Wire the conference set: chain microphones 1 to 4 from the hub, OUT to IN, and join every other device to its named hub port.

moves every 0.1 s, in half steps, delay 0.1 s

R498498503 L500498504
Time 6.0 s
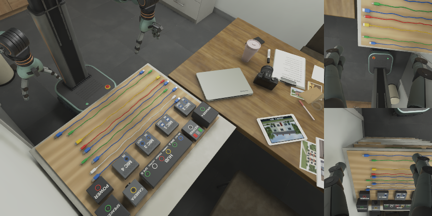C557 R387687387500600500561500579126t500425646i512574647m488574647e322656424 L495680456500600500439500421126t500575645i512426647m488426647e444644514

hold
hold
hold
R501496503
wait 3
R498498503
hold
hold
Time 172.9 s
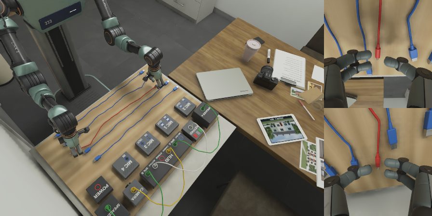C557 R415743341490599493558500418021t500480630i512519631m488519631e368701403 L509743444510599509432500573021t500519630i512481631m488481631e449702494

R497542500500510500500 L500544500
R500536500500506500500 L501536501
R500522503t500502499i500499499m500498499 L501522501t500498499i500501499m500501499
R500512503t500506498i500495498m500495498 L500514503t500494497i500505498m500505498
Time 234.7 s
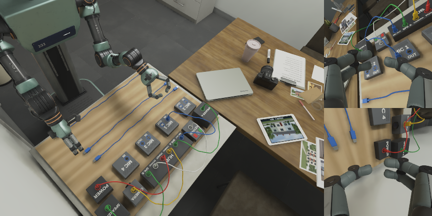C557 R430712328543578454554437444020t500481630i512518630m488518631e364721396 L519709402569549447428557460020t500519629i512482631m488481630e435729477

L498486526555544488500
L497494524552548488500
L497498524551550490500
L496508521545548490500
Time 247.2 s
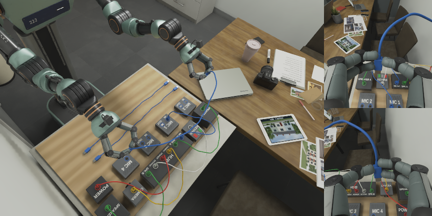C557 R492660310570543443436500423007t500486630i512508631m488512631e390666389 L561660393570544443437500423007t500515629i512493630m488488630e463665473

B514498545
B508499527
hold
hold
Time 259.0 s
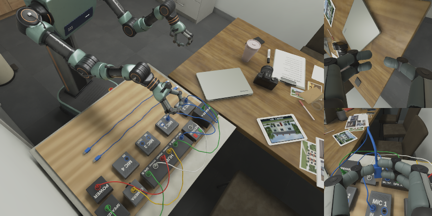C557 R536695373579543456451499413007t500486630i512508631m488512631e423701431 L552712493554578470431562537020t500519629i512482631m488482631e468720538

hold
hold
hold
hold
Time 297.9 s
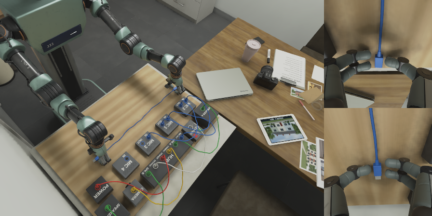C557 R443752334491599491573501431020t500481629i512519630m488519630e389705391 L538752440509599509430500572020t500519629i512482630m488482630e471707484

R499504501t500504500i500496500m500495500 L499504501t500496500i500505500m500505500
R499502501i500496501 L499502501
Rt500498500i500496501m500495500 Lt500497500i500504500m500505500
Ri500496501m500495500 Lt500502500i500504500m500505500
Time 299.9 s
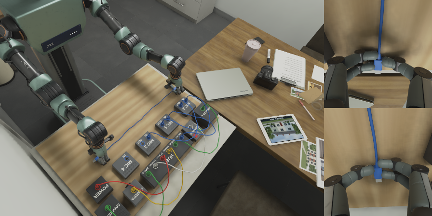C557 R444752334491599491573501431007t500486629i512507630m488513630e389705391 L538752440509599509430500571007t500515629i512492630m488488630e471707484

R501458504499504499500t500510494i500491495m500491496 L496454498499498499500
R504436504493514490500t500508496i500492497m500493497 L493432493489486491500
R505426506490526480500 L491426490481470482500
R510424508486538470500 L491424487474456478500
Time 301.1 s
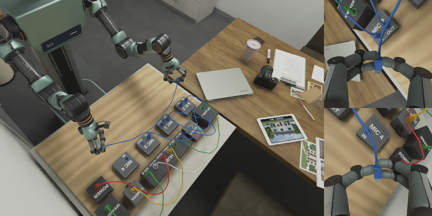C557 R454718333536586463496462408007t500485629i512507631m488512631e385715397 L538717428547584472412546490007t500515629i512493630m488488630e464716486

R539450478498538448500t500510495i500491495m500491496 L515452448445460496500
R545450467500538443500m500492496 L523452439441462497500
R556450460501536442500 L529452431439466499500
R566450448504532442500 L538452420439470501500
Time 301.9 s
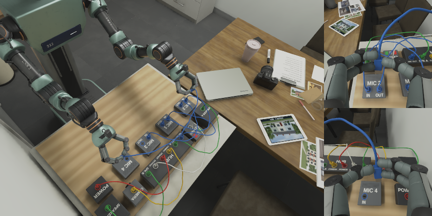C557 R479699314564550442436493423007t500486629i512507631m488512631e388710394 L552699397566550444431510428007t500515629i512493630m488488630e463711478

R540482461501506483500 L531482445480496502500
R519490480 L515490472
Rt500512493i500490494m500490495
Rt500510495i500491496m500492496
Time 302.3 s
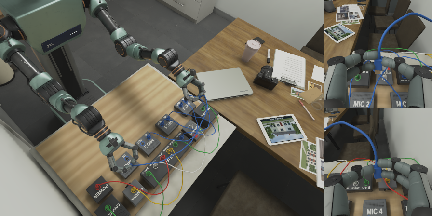C557 R486696307567544440433501426007t500485629i512507631m488512631e391701391 L558696387567544440433500426007t500515629i512493630m488488630e466701474

L497496503499500499500
hold
Ri500491495
hold
R498500507499502499500
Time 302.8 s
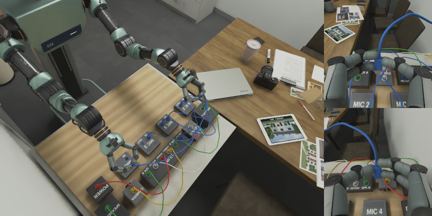C557 R486696307567544440433500426007t500485630i512507631m488512631e391701390 L558696387567543440433500426007t500515629i512493630m488488630e466701474

R499516528497502494500
R496538552496504487500
R490564572492510480500
R481578577489514473500
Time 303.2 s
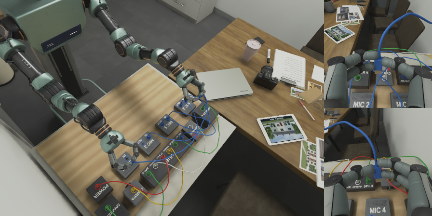C557 R486700312568540439432502427007t500485630i512507631m488512631e390708395 L558696387567543440433500426007t500515629i512493630m488488630e466701474

R471594575483514469500t500511494m500491496
R465600562477512469500t500512493i500490494m500490495
R464598541475504479500t500513492i500489493m500489494
R471588521474498489500t500514492i500488493 L499498501
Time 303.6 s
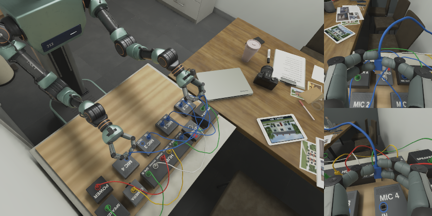C557 R481718326567519429426509433007t500485630i512507631m488512631e382729416 L558696387567543440433500426007t500515629i512493630m488488630e466701474

R482574513479494495500t500510494i500491495m500491496
R495558515487492498500
R499532511494494500500
hold
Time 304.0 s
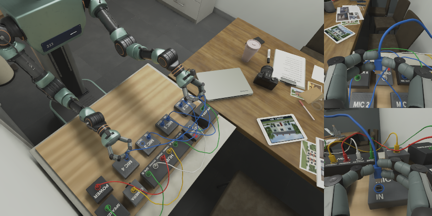C557 R478735330571505430429503429007t500485630i512507631m488512631e373735421 L558696387567543440433500426007t500515629i512493630m488488630e466701474

R499498501
hold
hold
hold
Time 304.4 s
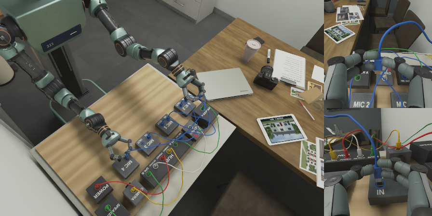C557 R478735331571505430430502429007t500485630i512507631m488512631e373735421 L558696387567543440433500426007t500515629i512493630m488488630e466701474

hold
R497494500
hold
hold
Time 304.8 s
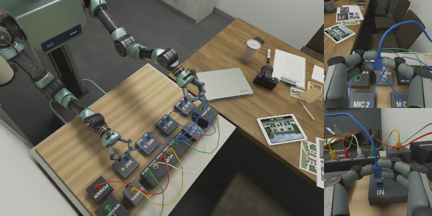C557 R478735331571505430430502429007t500485630i512507631m488512631e373735421 L558696387567543440433500426007t500515629i512493630m488488630e466701474

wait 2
R496500498t500513492i500489493m500489494
R494504500501498501500t500514491i500488492m500488493
R494506500
R496506501i500488493
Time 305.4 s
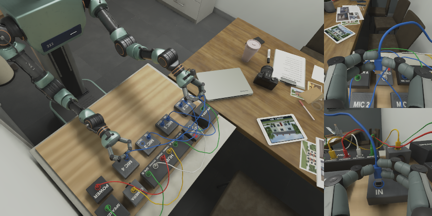C557 R477736330572506431430502428007t500485630i512507631m488512631e373735421 L558696387567543440433500426007t500515629i512493630m488488630e466701474

R499506501
R499506501
R499506501
R499508501
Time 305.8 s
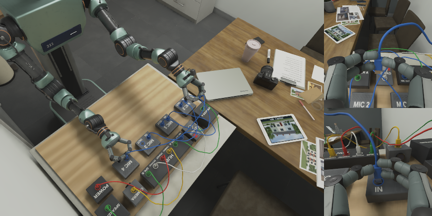C557 R477737330572506431430502428007t500485630i512507631m488512631e373735421 L558696387567543440433500426007t500515629i512493630m488488630e466701474

R499506501
Rt500515490i500487492m500487493
Rt500517489i500486491m500486492
Rt500518487i500485490m500485491
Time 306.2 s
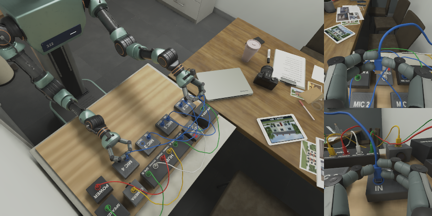C557 R477738330572506431430502428007t500485630i512507631m488512631e373735421 L558696387567543440433500426007t500515629i512493630m488488630e466701474

Rt500519487i500484490m500484491
hold
hold
R497510503
R497518503499498501500
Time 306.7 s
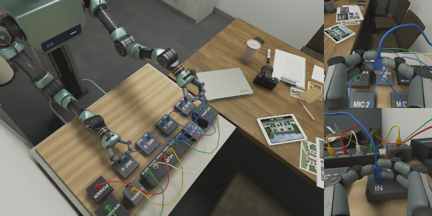C557 R477738330572506431430502428006t500486630i512507631m488512631e373735420 L558696387567543440433500426007t500515629i512493630m488488630e466701474

R496524501500498503500
R494528503504500504500
R494534503505502506500
R494540503507500507500
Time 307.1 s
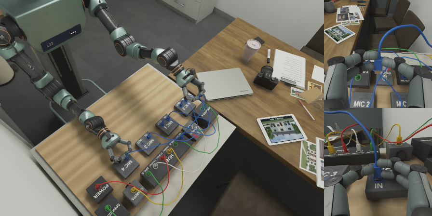C557 R477741331572506431431501428006t500486630i512507631m488512631e373735420 L558696388567543439433500426007t500515629i512493630m488488630e466701474

hold
hold
R494532503
hold
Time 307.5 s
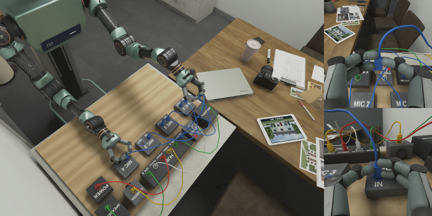C557 R477741330572507431431501427006t500486630i512507631m488512631e373735420 L558695388567543439433500426007t500515629i512493630m488488630e466701474

hold
R494524503503502503500
R494516503501502501500
R496508501499500499500
R496502501m500484490
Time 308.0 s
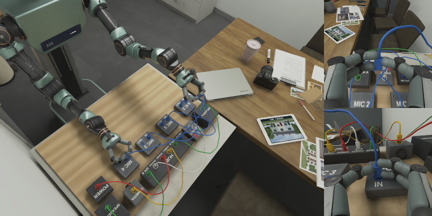C557 R477741330572507431431501428006t500486630i512507631m488512631e373735420 L558696388567543439433500426007t500515629i512493630m488488630e466701474

R496498501499500499500t500514490i500490493m500489493
Rt500504496i500502498m500498497
R496498501t500496500i500510500m500505500
Rt500495500i500512500m500506500
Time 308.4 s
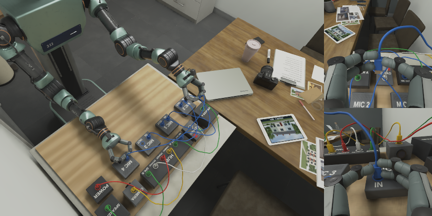C557 R478741330572506431431501428008t500485629i512508630m488513631e373735420 L558696387567543440433500426007t500515629i512493630m488488630e466701474

Rt500495500i500511501m500506500
Ri500505500m500503500
R493492507t500499500i500501500m500501500
R488490511t500501500i500499500
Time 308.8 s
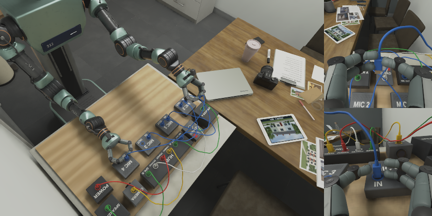C557 R477741330572506431431501428022t500480629i512519630m488518631e372736421 L558696387567543440433500426007t500515629i512493630m488488630e466701474

R482488516
R474484519
R446472509496504501500
R418456502493506501500
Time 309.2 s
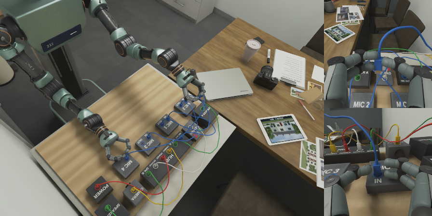C557 R474739333572506431431501428020t500481629i512518630m488518631e370738424 L558696387567543440433500426007t500515629i512493630m488488630e466701474

R400454521497504506500
R396462552504498510500t500497500i500503500m500502500
R405474586508486517500t500488500i500511500m500511500
R420482608510472523500t500484504i500517505m500517505
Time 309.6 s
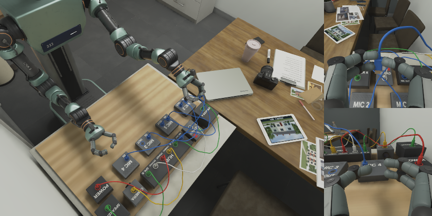C557 R453731339571509430430497428023t500479629i512520631m488520631e353745435 L558696387567543439433500426007t500515629i512493630m488488630e466701474

R439484623509460524500t500486505
R454482631505452523500
R470480633498446518500
R478480636492440515500m500501500
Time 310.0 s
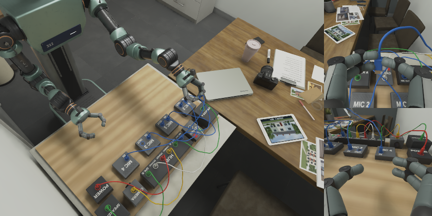C557 R443728361583524449450492414053t500464634i512535635m488535635e343746443 L558696387567543439433500426007t500515629i512493630m488488630e466701474

R482482638488436508500
R484486634486436502500
R482494638485434498500
R484502637485434492500
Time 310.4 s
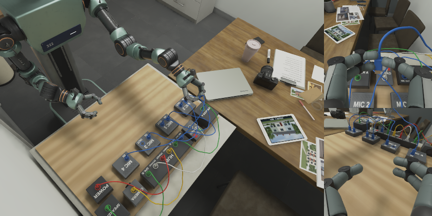C557 R439725389595527485490482402055t500463635i512535635m488535635e334745450 L558696387567543440433500426007t500515629i512493630m488488630e466701474

R483514624489436488500
R484524610494440484500
R485534579494450484500
R488536546494464487500
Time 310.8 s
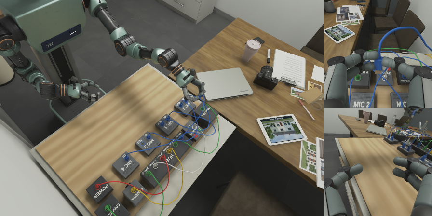C557 R435727418594519528533471410055t500463634i512535635m488536635e327744454 L558696387567543440433500426007t500515629i512493630m488488630e466701474

R492526521493478493500
R497512508497490497500
hold
hold
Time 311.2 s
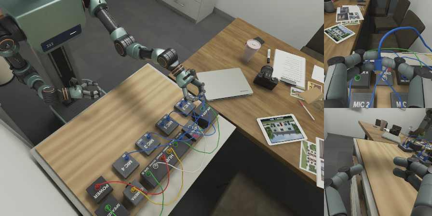C557 R433732422590516540543467416055t500463634i512535635m488536635e325744452 L558696387567543440433500426007t500515629i512493630m488488630e466701474

hold
hold
R499500501
R499502501
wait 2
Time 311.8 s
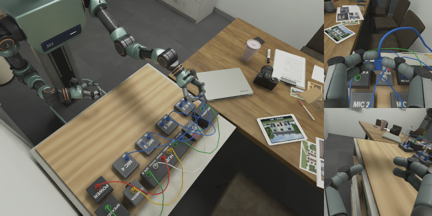C557 R433732422590516540543467416055t500463634i512535635m488536635e325744452 L558696387567543440433500426007t500515629i512493630m488488630e466701474

hold
B499499497
B495494486
B487487468
B480480450
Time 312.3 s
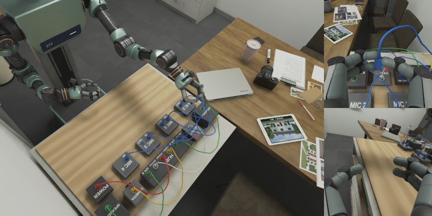C557 R431732421591516538541467415055t500463634i512535635m488536635e324744452 L555697383565543438431499427007t500515629i512493630m488488630e465701472

B474475437
B473474434
B474475436
B478479444
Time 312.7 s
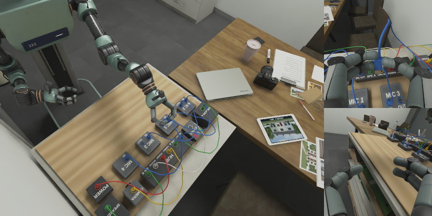C557 R402732410596516522526467409055t500463634i512535635m488536635e304744459 L517695351554543428420500440007t500515629i512493630m488488630e447701456

B485485460
B492492479
hold
hold
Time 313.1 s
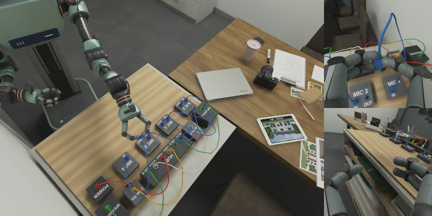C557 R385732406598515512517467407055t500463634i512535635m488536635e291744466 L494695336547543423414500448007t500515629i512493630m488488630e432701445

hold
hold
hold
hold
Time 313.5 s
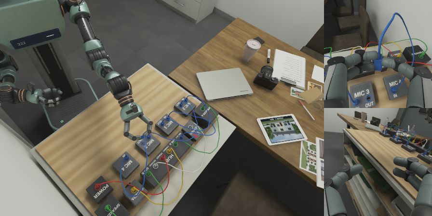C557 R386732406598516512517467407055t500463634i512535635m488536635e291744466 L496696336546543423414500448007t500515629i512493630m488488630e432701446

hold
hold
hold
hold
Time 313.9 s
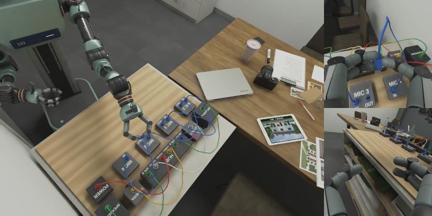C557 R386732406598516512517467407055t500463634i512535635m488536635e291744466 L495696336546543423414500448007t500515629i512493630m488488630e432701446

hold
hold
hold
hold
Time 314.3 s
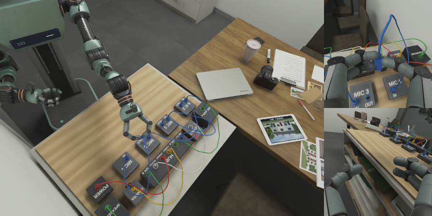C557 R386732406598516512517467407055t500463634i512535635m488536635e291744466 L495696336546543423414500448007t500515629i512493630m488488630e432701446

hold
hold
hold
hold
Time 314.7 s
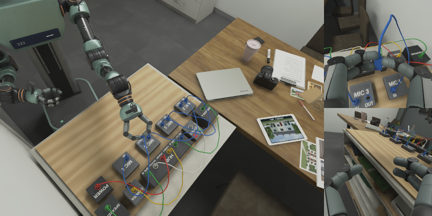C557 R386732406598516512517467407055t500463634i512535635m488536635e291744466 L495696336546543423414500448007t500515629i512493630m488488630e432701446

hold
hold
hold
L513516513499512495500
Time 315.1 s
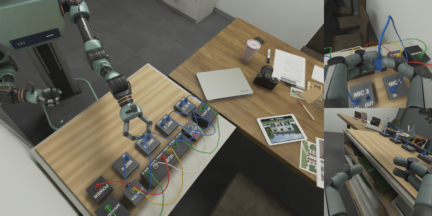C557 R386732406598516512517467407055t500463634i512535635m488536635e291744466 L495696336546543423414500448007t500515629i512493630m488488630e432701446

L528534524497522486500
L533550531488530477500
L523550532480532472500
L509552531467524469500
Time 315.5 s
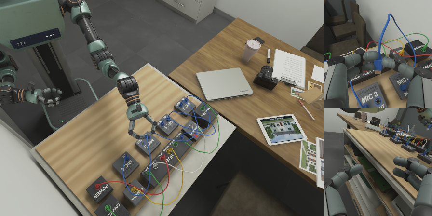C557 R386732406598516512517467407055t500463634i512535635m488536635e291744466 L500705341536532412407509465007t500515629i512493630m488488630e438711455

L501546526459512471500
L495540520461498479500
L494526515467488490500
L488516509469486493500
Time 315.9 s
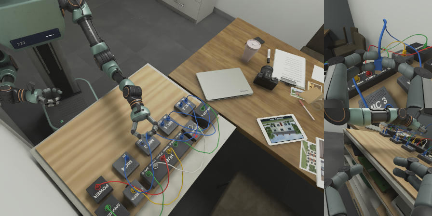C557 R386732406598516512517467407055t500463634i512535635m488536635e291744466 L500712345538503407408514463007t500515629i512493630m488488630e434722464

L490518508473480495500
L491528511471464502500
L488530512474456508500
L484530511484458511500
